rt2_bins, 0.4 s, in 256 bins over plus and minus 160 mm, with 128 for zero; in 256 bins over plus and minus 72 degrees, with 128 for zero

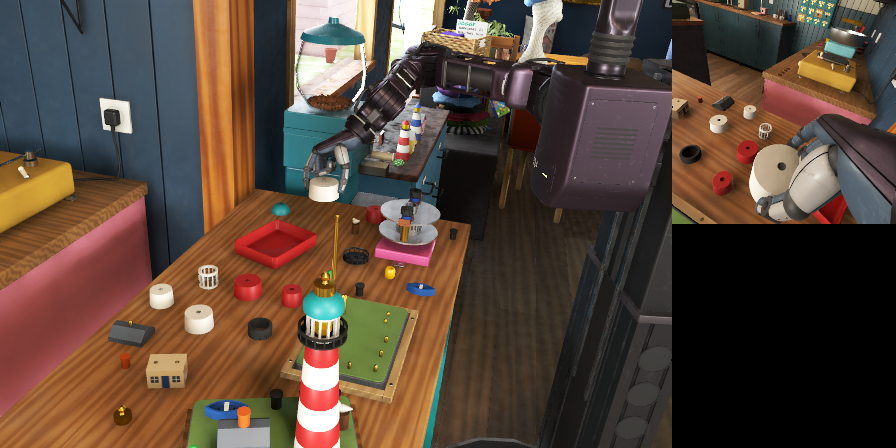R 511 -53 203, 6 46 -88, 98 -19 -3, 34, tips 12 8 105, 12 72 105, 5 38 53, -9 35 47, -18 35 43. Base. Camera 484 1030 652, 0 -90 -44, -100 -3 5

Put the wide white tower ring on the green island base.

0 123 194 168 128 128 136 194 128 128 128 128 128 128 128 128 128 128 128 128 128 128 128 128 128 128
